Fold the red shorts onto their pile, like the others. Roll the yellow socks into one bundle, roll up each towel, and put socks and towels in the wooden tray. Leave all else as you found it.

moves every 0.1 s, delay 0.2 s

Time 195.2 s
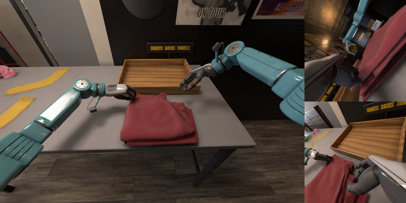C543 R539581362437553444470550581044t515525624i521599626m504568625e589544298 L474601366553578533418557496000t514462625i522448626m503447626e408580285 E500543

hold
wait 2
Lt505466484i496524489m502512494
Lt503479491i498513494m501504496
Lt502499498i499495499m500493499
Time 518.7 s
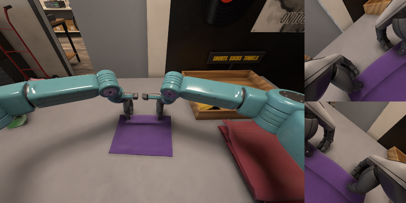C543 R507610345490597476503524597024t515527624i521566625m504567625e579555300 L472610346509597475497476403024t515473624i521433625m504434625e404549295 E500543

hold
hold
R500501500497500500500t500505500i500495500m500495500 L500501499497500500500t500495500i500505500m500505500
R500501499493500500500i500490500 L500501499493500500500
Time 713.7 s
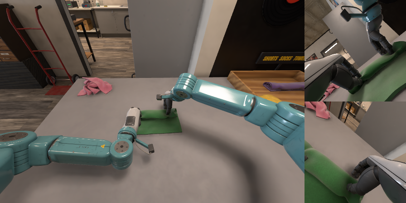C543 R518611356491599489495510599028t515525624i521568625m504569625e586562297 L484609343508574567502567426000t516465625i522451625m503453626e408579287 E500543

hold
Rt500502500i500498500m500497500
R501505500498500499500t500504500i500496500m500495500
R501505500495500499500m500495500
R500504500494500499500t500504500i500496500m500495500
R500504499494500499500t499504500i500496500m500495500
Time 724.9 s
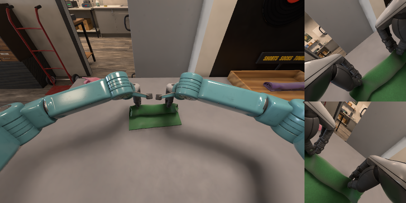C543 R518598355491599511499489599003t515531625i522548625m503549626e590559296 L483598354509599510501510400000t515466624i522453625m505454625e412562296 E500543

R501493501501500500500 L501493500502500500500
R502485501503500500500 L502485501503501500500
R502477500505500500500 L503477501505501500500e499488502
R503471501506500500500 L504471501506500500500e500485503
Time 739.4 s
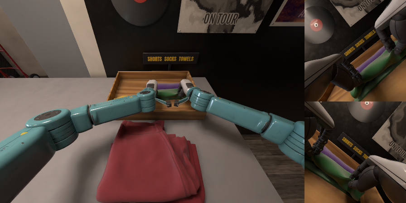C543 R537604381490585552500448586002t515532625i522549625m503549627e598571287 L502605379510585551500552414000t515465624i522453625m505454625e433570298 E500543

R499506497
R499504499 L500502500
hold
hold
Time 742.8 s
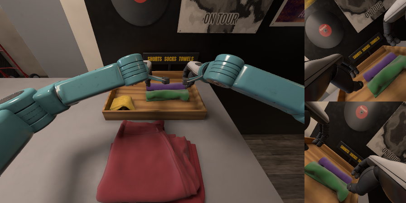C543 R537574363490593535500464593025t515527624i521567626m505567625e605553288 L495573364510593536500536407022t515472624i521434625m504435625e422555301 E500543

hold
R500500500
hold
B500503500
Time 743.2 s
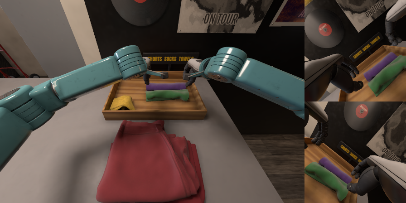C543 R537572363490594533500466594025t515527624i521567626m505567625e605552288 L494571364510594534500534406022t515472624i521434625m504435625e422553301 E500543

B500507500
B500511500
B500516500
B500521499
B500525499
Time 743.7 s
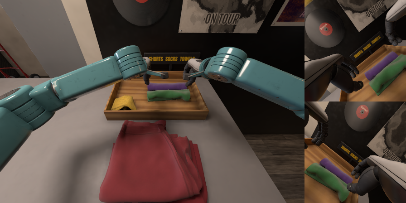C543 R537572363490594533500466594025t515527624i521567626m505567625e605552288 L494571364509594534500534406022t515472624i521434625m504435625e422553301 E500543

B500530500
B500534500
B500538499
B500541499
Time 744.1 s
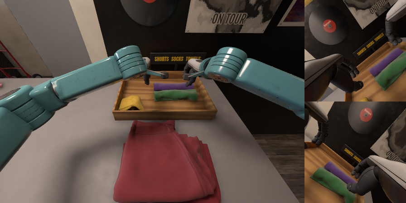C543 R537572363490594533500466594025t515527624i521567626m505567625e602552288 L494571364509594534500534406022t515472624i521434625m504435625e420553301 E500543

B500545499
B500549499
B500552499
B500555499
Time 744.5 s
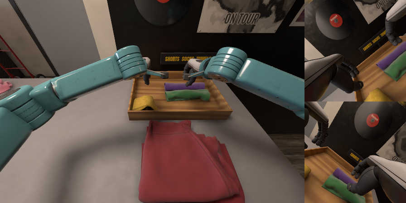C543 R537572363490594533500466594025t515527624i521567626m505567625e604552288 L494571364509594534500534406022t515472624i521434625m504435625e422553301 E500543

B501558499
B501561499
B500563499
L500500500 B500565499
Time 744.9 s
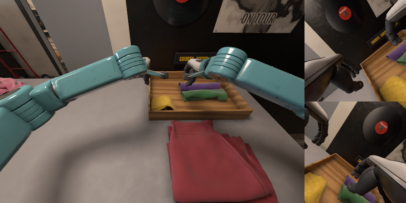C543 R537572363490594533500466594025t515527624i521567626m505567625e601552288 L494571364509594534500534406022t515472624i521434625m504435625e418553301 E500543

B500567499
B500569499
B500570499
B500571499
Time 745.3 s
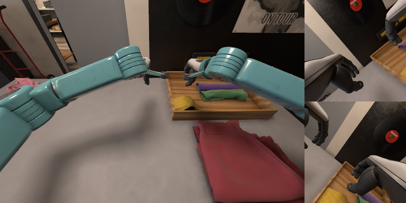C543 R537572363490594533500466594025t515527624i521567626m505567625e601552288 L494571364509594534500534406022t515472624i521434625m504435625e418553301 E500543

B500572499
B500572499
B500572499
B501572499
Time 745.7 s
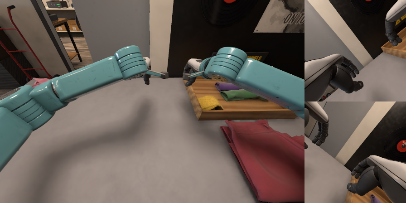C543 R537572363490594533500466594025t515527624i521567626m505567625e601552288 L494571364510594534500534406022t515472624i521434625m504435625e418553301 E500543

B501572499
B500571499
B500570499
B500568498
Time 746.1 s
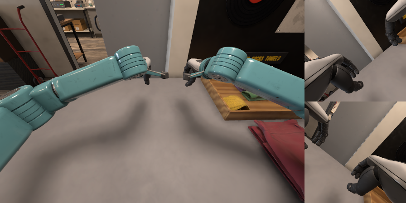C543 R537572363490594533500466594025t515527624i521567626m505567625e605552288 L494571364510594534500534406022t515472624i521434625m504435625e422553301 E500543

B500567498
B500565499
B500562499
B500560499
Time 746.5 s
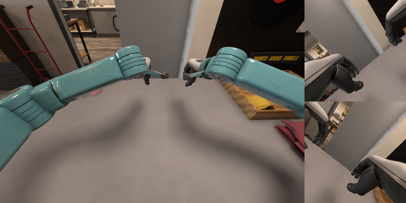C543 R537572363490594533500466594025t515527624i521567626m505567625e601552288 L494571364510594534500534406022t515472624i521434625m504435625e418553301 E500543

B500557499
B500554499
B501551500
B501548500
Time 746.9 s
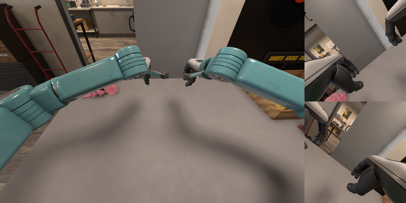C543 R537572363490594533500466594025t515527624i521567626m505567625e602552288 L494571364510594534500534406022t515472624i521434625m504435625e419553301 E500543

B500544499
B500541499
B500537499
B500532499
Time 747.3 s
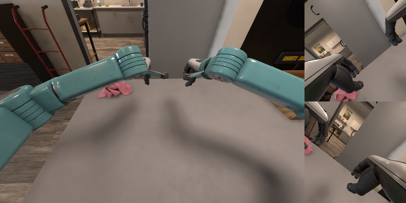C543 R537572363490594533500466594025t515527624i521567626m505567625e603552288 L494571364510594534500534406022t515472624i521434625m504435625e420553301 E500543

B500528500
B500524500
B500519500
B500514500
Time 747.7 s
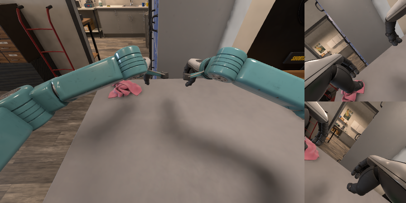C543 R537572363490594533500466594025t515527624i521567626m505567625e605552288 L494571364510594534500534406022t515472624i521434625m504435625e422554301 E500543

B500510500
B500505499
hold
hold
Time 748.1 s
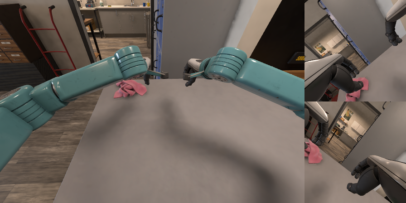C543 R537572363490594533500466594025t515527624i521567626m505567625e605552288 L494571364510594534500534406022t515472624i521434625m504435625e422553301 E500543

hold
hold
L498504505499499501500t500503500i500497500m500497500
L496508512497497502500t500504500i500496500m500496500
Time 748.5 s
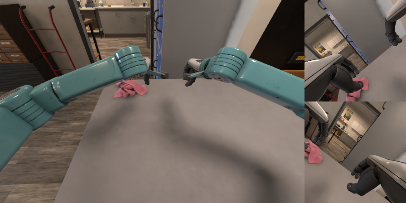C543 R537572363490594533500466594025t515527624i521567626m505567625e605552288 L494571364510594534500534406022t515472624i521434625m504435625e422553301 E500543

L494514518495496503500t500503500
L492518523495495503500
L492521524495495503500
L492522523495495503500
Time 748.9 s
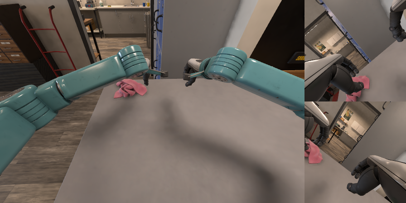C543 R537572363490594533500466594025t515527624i521567626m505567625e605552288 L492576370505596529503529404029t515475624i521431625m504431625e426554302 E500543

L492523522494495503500
L492524521495496502500
L493525520495496501500
L493526519495496500500
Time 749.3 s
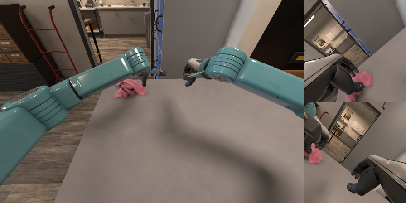C543 R537572363490594533500466594025t515527624i521567626m505567625e605552288 L488586380499598521510521403030t515475624i521431625m504431626e433555303 E500543

L494526517496496500500
L494527515496496499500
L495523512497497499500
L496516508498498499500
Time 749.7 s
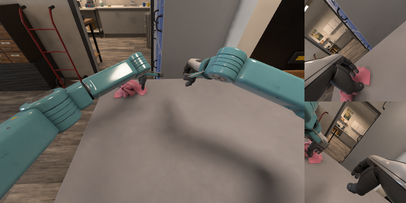C543 R537572363490594533500466594025t515527624i521567626m505567625e605552288 L486596386497599514514514402030t515475624i521431625m504431626e439557303 E500543

L498508504
hold
hold
hold
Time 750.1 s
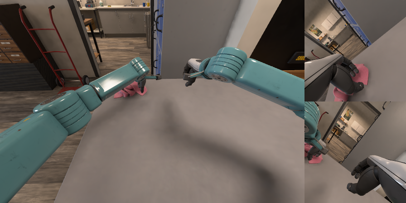C543 R537572363490594533500466594025t515527624i521567626m505567625e605552288 L484603390498599510518510402030t515475624i521431625m504431626e445558302 E500543

L500502501
L500505502
L500508503
L500510503499500501500
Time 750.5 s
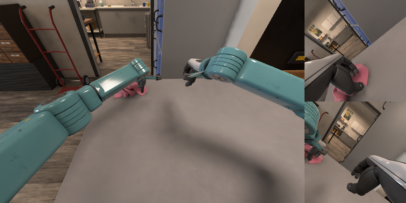C543 R537572363490594533500466594025t515527624i521567626m505567625e605552288 L484604390498599510518510402030t515475624i521431625m504431626e445558302 E500543

L500511504e511497499
L500510504e511496500
L500508503e508497500
L500506502e506498500
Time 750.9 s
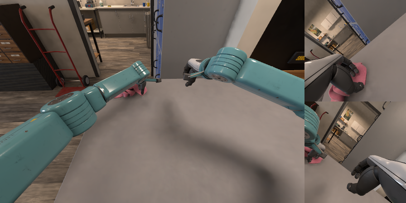C543 R537572363490594533500466594025t515527624i521567626m505567625e605552288 L484609392497600509518509402030t515475624i521431625m504431626e450557302 E500543

Le503499501
hold
L500500500
L500500500499500500500
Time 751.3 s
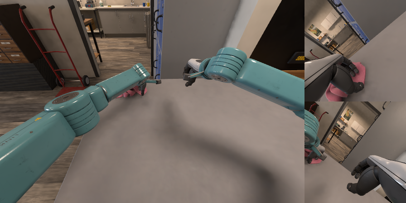C543 R537572363490594533500466594025t515527624i521567626m505567625e605552288 L484610393498600509518510402030t515475624i521431625m504431626e451557302 E500543

hold
hold
hold
hold
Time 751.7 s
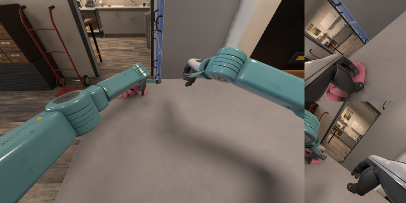C543 R537572363490594533500466594025t515527624i521567626m505567625e605552288 L484610393498600508518509402030t515475624i521431625m504431626e452557302 E500543

L500501500
L500503500
L500504500
L500505500
L500506500
L500506500
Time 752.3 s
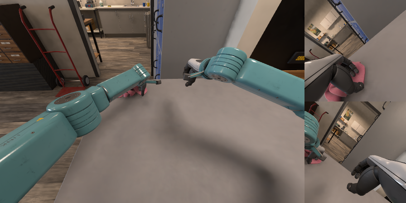C543 R537572363490594533500466594025t515527624i521567626m505567625e605552288 L484612393498600508518509402030t515475624i521431625m504431626e453557301 E500543

L500504500
L500500500
Li500500501
hold
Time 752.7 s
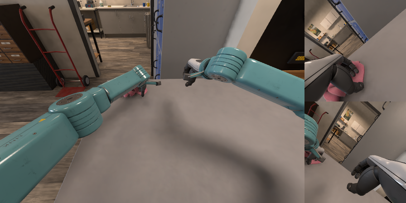C543 R537572363490594533500466594025t515527624i521567626m505567625e605552289 L484613393498600509518509402029t515475624i521430625m504431625e453558301 E500543

Lm500499500
hold
Lt500501501
hold
L501502500i500500499
Lt500501500
L500503500
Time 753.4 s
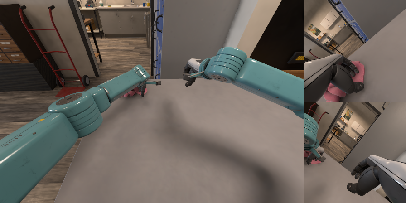C543 R537572363490594533500466594025t515527624i521567626m505567625e605552289 L484613393498600509518509402030t515476625i521431626m504431625e454557301 E500543

hold
L500504500
hold
Lt501501500
Li500501501
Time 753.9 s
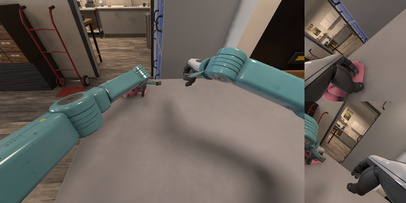C543 R537572363490594533500466594025t515527624i521567626m505567625e605552289 L484613393498600509518509402030t515476624i521431625m504430625e454557301 E500543

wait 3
Lt501499500i500504500m500502500
Lt501496500i500507499m500505500
L500503500i500507499
Lt500496500i500506500m500505500
Lt500496500i500505500m500505500
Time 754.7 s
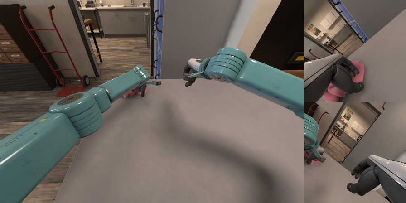C543 R537572363490594533500466594025t515527624i521567626m505567625e605552289 L484613393498600509518509402027t515475624i521434626m504432625e454557301 E500543

L499504500t500496500i500505500m500505500
Lt500496500i500506500m500505500
Lt500496500i500506500m500505500
Lt500496500i500506500m500505500
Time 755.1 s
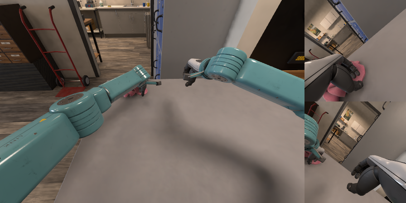C543 R537572363490594533500466594025t515527624i521567626m505567625e605552289 L484613393498600509518509402015t515470624i521441626m504439625e454558301 E500543

Lt500495500i500507499m500505500
Lt500495500i500507499m500505500
Lt500495500i500507498m500505500
Lt500495500m500505500
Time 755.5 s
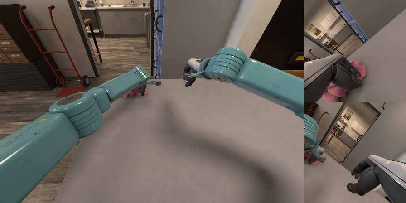C543 R537572363490594533500466594025t515527624i521567626m505567625e605552289 L484613393498600509518509402004t515466624i521448626m504445625e454558301 E500543

Lt500494500m500505500
Lt500493499m500505500
Lt500492499
Lt500492499m500500499
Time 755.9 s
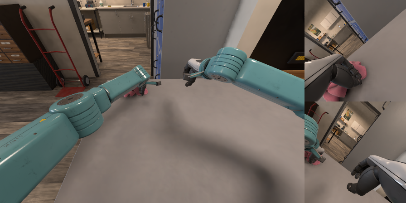C543 R537572363490594533500466594025t515527624i521567626m505567625e605552289 L484613393498600509518509402000t515462625i522452625m504451625e454558301 E500543

Lm500499500
L500503500t501493497m500502499
Lt503482492i498510496m501507497
L499504500t504471486i497517492m501511495
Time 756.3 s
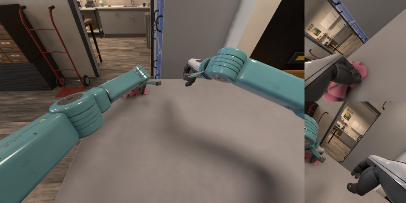C543 R537572363490594533500466594025t515527624i521567626m505567625e605552289 L484613393497600509518509402000t514459625i522451625m504451625e454558301 E500543

Lt505468483i497520489m501511494
hold
Lt506472485
Li497519490
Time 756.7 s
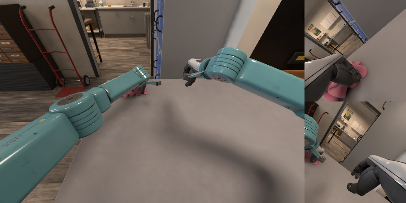C543 R537572363490594533500466594025t515527624i521567626m505567625e605552289 L484613393498600509518509402000t513454623i522452625m505453625e454558301 E500543

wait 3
L500500500
L499496499
L499490499
L500485498
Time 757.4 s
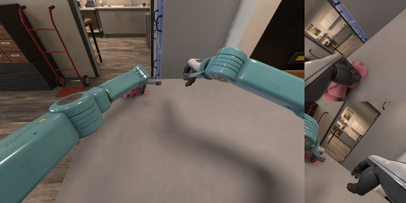C543 R537572363490594533500466594025t515527624i521567626m505567625e605552288 L484613393498600509518509402000t513453623i521451625m504453625e454557301 E500543

L500484497501501500500
L500484497502501500500
L499484496504502500500e478495503
L500485495505503500500t503493497i499506497m500500498e476495502
